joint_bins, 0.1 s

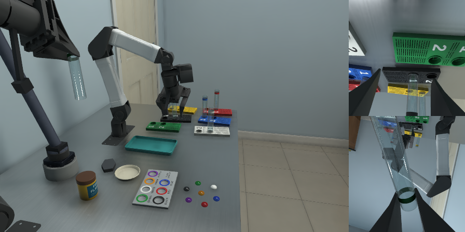R joints 65 -34 89 57 78 -30, 153 -67 384, 20 91 -37, -92 4 -39, 24. L joints -10 -13 125 60 119 71, 278 384 81, 3 50 -87, -99 12 3, 75. Camera 509 -555 453, -22 90 -37, 97 23 -1

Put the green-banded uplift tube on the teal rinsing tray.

125 128 126 130 133 151 67 146 126 116 145 122 125 255
